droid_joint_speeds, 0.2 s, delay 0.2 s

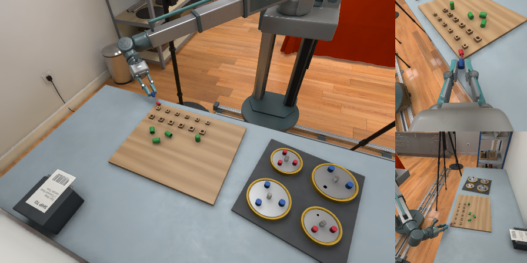R joints 44 83 204 204 60 -95 79, 782 -430 47, 49 73 -48, 83 -56 0, 14. Torso joints 628. Base. Camera 1369 97 633, -58 -32 -75, -41 91 -7

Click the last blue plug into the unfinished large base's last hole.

[-0.35, 0.11, -0.039, -0.039, -0.46, 0.15, 0.22, 1.00, 0.000, 0.000, 0.000, 0.00]
